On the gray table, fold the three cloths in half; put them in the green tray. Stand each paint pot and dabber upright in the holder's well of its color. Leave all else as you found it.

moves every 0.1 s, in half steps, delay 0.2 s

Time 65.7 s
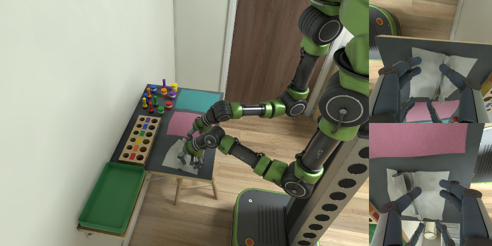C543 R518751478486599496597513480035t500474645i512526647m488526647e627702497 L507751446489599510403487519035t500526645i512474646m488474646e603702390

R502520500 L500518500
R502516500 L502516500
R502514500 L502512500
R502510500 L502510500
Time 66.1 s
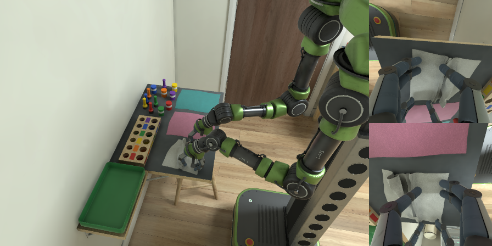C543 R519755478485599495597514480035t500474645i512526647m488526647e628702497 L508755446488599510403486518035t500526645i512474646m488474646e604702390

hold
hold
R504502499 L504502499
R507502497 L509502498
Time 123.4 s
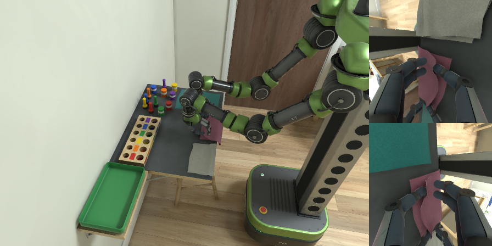C543 R537753533563577488575436485031t500474645i512524646m488520646e600715543 L528754498563577488425564515028t500521645i512476647m488476647e583712464

Rt500496501i500501501 Lt500506500
Rt500496501 Lt500506501m500501500
Rt500495501 Lt500506501
Rt500494501i500499500 Lt500507501
L500498500t500508501
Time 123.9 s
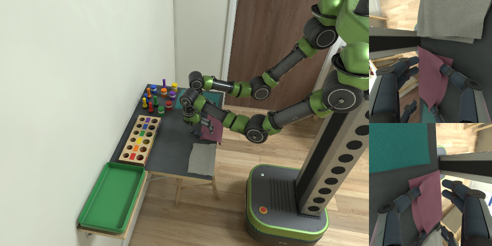C543 R537753533563577488575436485041t500472645i512530647m488530646e600715543 L528753498563577488425564515041t500528645i512470647m488470647e583712464

R500498500t500493501
Rt500493501 L498498500t500509501
R498496500t500492502 L498498500
R496496501 L496498501
R494496501t500492501 L494496501t500508502
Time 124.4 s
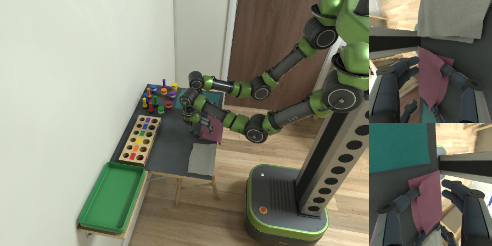C543 R537753533563577488575436485043t500470645i512530647m488530646e600715543 L528753498563577488425564515043t500530645i512470647m488470647e582712464

R489496502 L489496502
R485494503 L485494503
R478490505 L479492503
R472488506500500502500 L472488504500500502500
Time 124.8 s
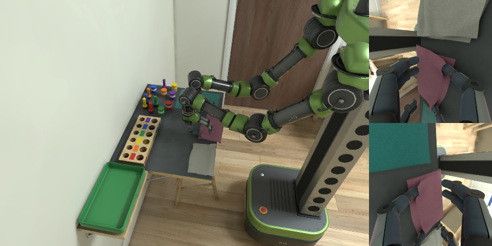C543 R536752534563577488575436485045t500468646i512530647m488530646e599714543 L527752499563577488425564515045t500532646i512470647m488470647e582711465

R470482505501500506500t500498500 L470482505501500506500t500504500
R472478504502500511500t500501500 L474480504502500511500t500502500
R481478502503500513500t500504500 L484478500503500515500t500496499
R486474499504500519500t500505500 L493474496504500519500t500494499
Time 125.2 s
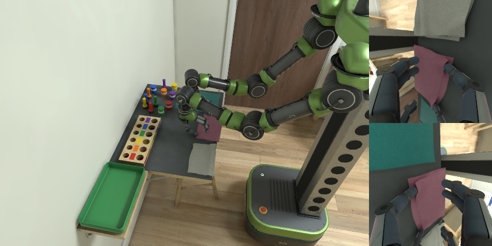C543 R531751534562578488576437485050t500463646i512530647m488530646e595711543 L522751499562577488424563515050t500537647i512470647m488470647e578709466

R490470498504500526500 L497470493504500526500
R493466496507500532500 L501466494507500532500
R497468497508500539500 L503468495508500537500
R503472497507500541500 L507472495507500541500
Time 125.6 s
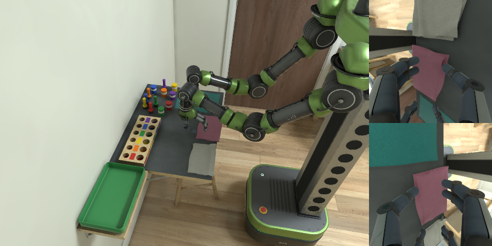C543 R528746535551586490584448483045t500468646i512530647m488530646e597713542 L520746499551586490416551516045t500532646i512470647m488470647e582712465

R511478496509500543500 L512478494507500543500
R517482496509500543500 L517482496509500543500
R522486495509500543500 L524484495509500543500
R528486494509500543500 L528486494508500545500
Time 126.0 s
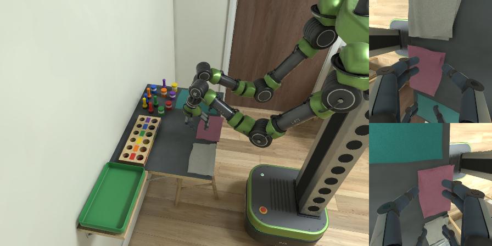C543 R527743534532595494593468482045t500468646i512530647m488530646e604718542 L520743498532595494407532518044t500531646i512470647m488470647e588717462

R532488495509500543500 L532488493508500545500
R536488494508500545500 L537490492508500545500
R539490492508500545500 L541490493509500543500
R541490493508500545500 L541490493509500543500
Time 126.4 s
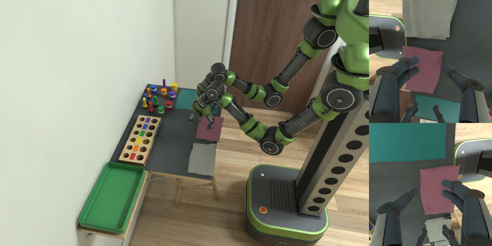C543 R532740533504600499598496481045t500468646i512530647m488530646e621727541 L525741498504600499402504519044t500531646i512470647m488470647e605726456

R543492491509500543500 L543492491509500543500
R543494491509500543500 L543494491508500545500
R543494491509500543500 L543494491506500545500
R543496493509500543500 L541496491508500545500
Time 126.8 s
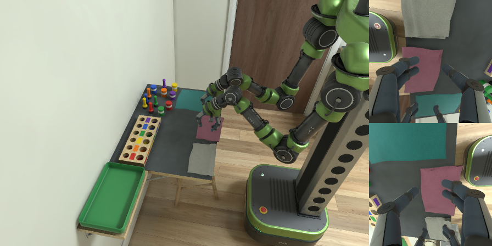C543 R537739532482598504596518481045t500468646i512530647m488530646e634731542 L530739497482598504403482518044t500531646i512470647m488470647e616731451

R543498493508500545500 L541496493509500543500
R541500493508500545500 L541500491509500543500
R543502491508500545500 L543502491508500545500
R545506492508500545500 L545508490508500545500
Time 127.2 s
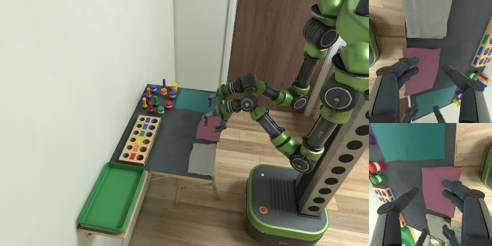C543 R543739531459591508589542482045t500468646i512530647m488530646e653734545 L536739495459591508411458517044t500531646i512470647m488470647e633733440

R547512490509500543500 L547512490508500545500
R549518491511498543500 L549518491508502545500
R550524489511498543500 L551524491508502545500
R552530489510498545500 L551528491508502545500
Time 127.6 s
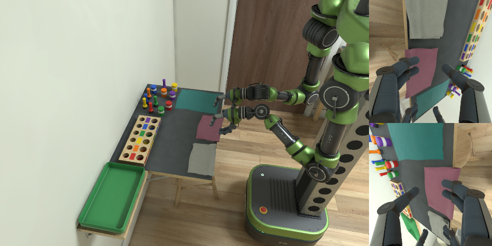C543 R549739530438577513576563484045t500468646i512530647m488530646e671732553 L542740494437577512424436514044t500531646i512470647m488470647e646732427

R550532489508498545500 L549532493508502545500
R545534490508498545500 L546534494508502545500
R541534491508498545500 L542534495508502545500
R537534492508498547500 L538534494508502545500
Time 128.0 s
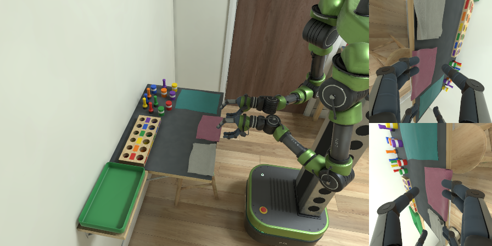C543 R557744529421559517558581488045t500468646i512530647m488530646e683728563 L550744492421559515442419511044t500531646i512470647m488470647e654728413

R531534491508498547500 L532536495510502545500
R527538492508498545500 L525538498510500545500
R520542494509500543500 L521542499509500543500
R515546495507500541500 L516544500507500541500
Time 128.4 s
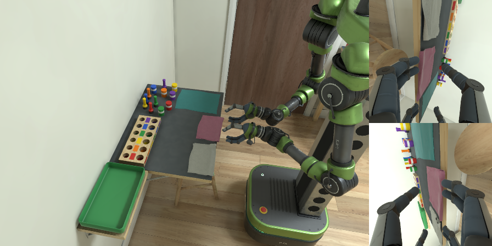C543 R563749528409537519536593493045t500468646i512530647m488530646e685726570 L556750491409537517464407507044t500531646i512470647m488470647e653726406

R513546497506500536500 L515546499506502536500
R511544496507498532500 L511544498507502532500
R507540497506500526500 L508540500506502526500
R504534499505500522500 L504534501505500522500
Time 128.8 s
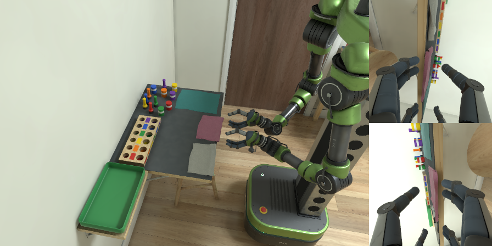C543 R565757527403512519512599498045t500468646i512530647m488530646e679728567 L558757491403512519488401502044t500531646i512470647m488470647e649729411

R502526498502500517500 L504528501502500517500
R502518498502498511500 L502518500502500511500
hold
R500504500502500502500
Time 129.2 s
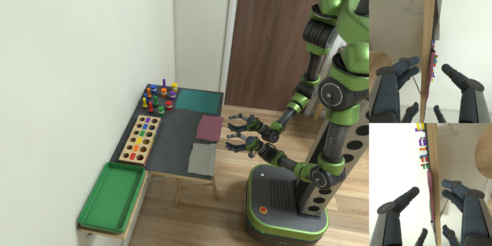C543 R566762527402501519501600500045t500468646i512530647m488530646e675730562 L559762491402501520499400500044t500531646i512470647m488470647e647731417

hold
R500500500
hold
B500499500
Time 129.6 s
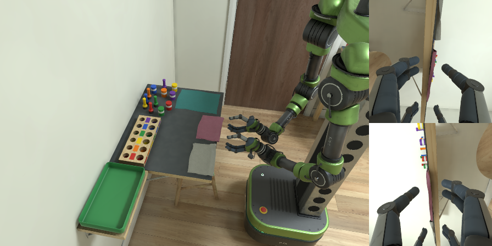C543 R566762527402500519500600500045t500468646i512530647m488530646e674730562 L559763491402500520500400500044t500531646i512470647m488470647e646731417

B500493500
B500481500
B500466499
B500454499
B500445499
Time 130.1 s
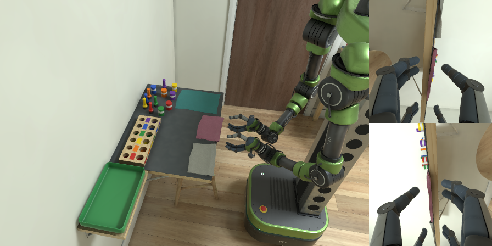C543 R566762529402500519500600501045t500468646i512530647m488530646e675730565 L559763493402500520499400499044t500531646i512470647m488470647e647731421

B500440499
B500438498
B500440498
B500444499
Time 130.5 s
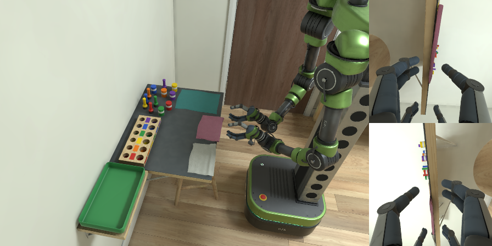C543 R571762553402500520500600500045t500468646i512530647m488530646e679730587 L564762517402500520500400500044t500531646i512470647m488470647e651731443

L500500498 B500452499
B500463499
B500477500
B500491500
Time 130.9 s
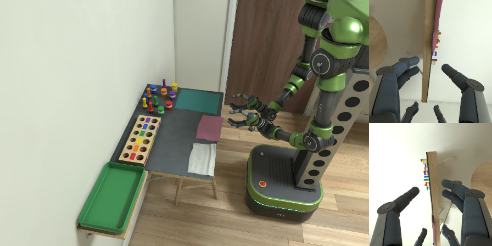C543 R576763579402500520500600500045t500468646i512530647m488530646e685730614 L569762543402500520500400500044t500531646i512470647m488470647e656731470

hold
hold
hold
hold
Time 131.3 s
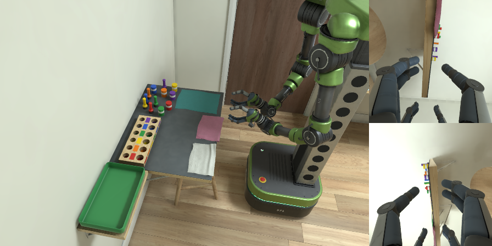C543 R577762582402500520500600500045t500468646i512530647m488530646e685731617 L569763547402500520500400500044t500531646i512470647m488470647e656731472

hold
R502500500
hold
hold
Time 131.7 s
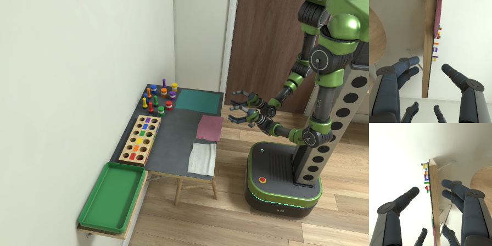C543 R577762582402500520500600500045t500468646i512530647m488530646e685730616 L569763547402500520500400500044t500531646i512470647m488470647e656731472

R494500499 L494500499
R488500499 L488500499
R478500499 L478502499
R469502499 L470502497
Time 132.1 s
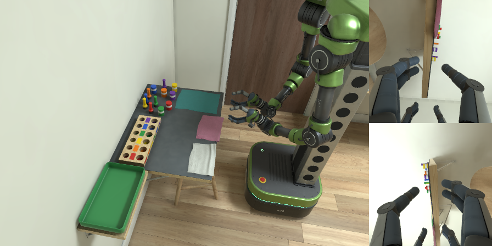C543 R576763582402500520500600500045t500468646i512530647m488530646e685731616 L569763547402500520500400500044t500531646i512470647m488470647e656731473

R459504499 L460504497500498500500
R451504499 L453502500
R446502502500498500500 L446502502
R445502506 L445500506
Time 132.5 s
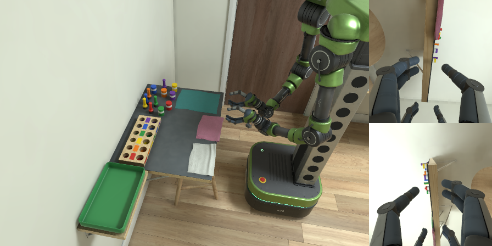C543 R572763582402500520500600500045t500468646i512530647m488530646e683731613 L565763546402500520500400500044t500531646i512470647m488470647e657731475

R445500508 L443500507
R444500510 L444500510
R444500510 L444500510
R444500512 L444500510
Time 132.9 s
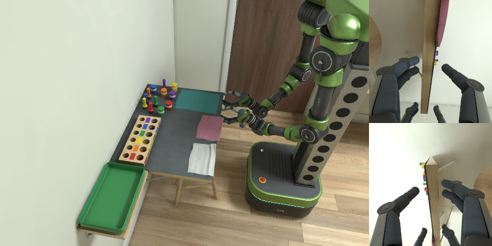C543 R562763583402500519500600501045t500468646i512530647m488530646e678733607 L554763547402500520500400500044t500531646i512470647m488470647e655733483

R446498510 L444498510
R448498511 L448500511
R455502508 L455502508
R463506508 L461506508
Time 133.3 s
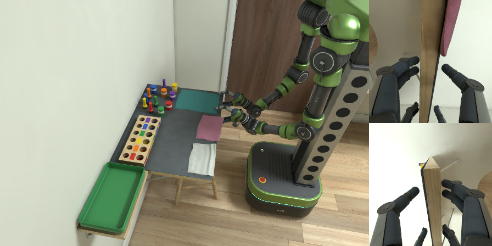C543 R554763585402500519500600501045t500468646i512530647m488530646e673733604 L546764549402500520500400500044t500531646i512470647m488470647e651733487

R474514504 L474514504
R487520503 L487518503
R496520501 L498520502
R500516500 L500516500
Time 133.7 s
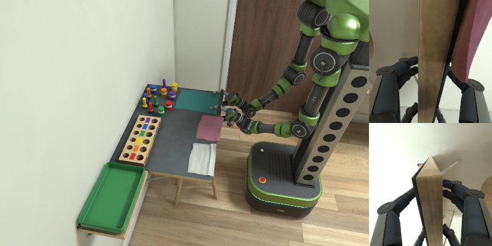C543 R546765586402500519500600501045t500468646i512530647m488530646e667734601 L539765550402500520500400500044t500531646i512470647m488470647e646734492

R502510498 L502510500
hold
Rt500502499
Rt500503499 Lt500497500
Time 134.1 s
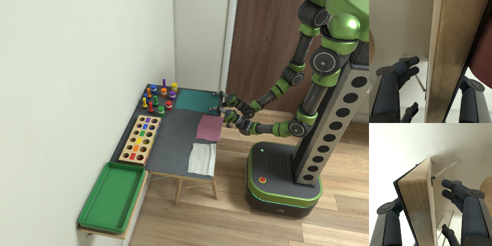C543 R546767586402500519500600500046t500467646i512530647m488530646e665734600 L539767550402500520500400500046t500533646i512470647m488470647e645734493

R504500499t500504499 L504502499
R509500498t500505499 L509500498t500495499
R515500497 L515500497
R521500497t500506499 L522500495t500494499
R528500496 L526502494t500494499
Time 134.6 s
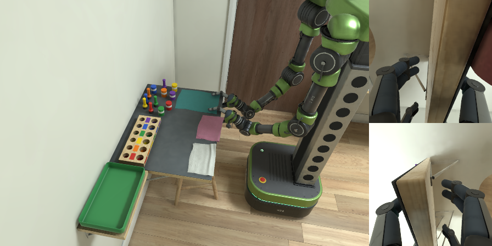C543 R546768586402500519500600500047t500466646i512530647m488530646e665734600 L539768550402500520500400500047t500534646i512470647m488470647e645734493

R530502496t500507499 L530502493
R532502495 L532502493t500493499
R532502495t500507498 L534502493
R532502495 L534500493t500492498
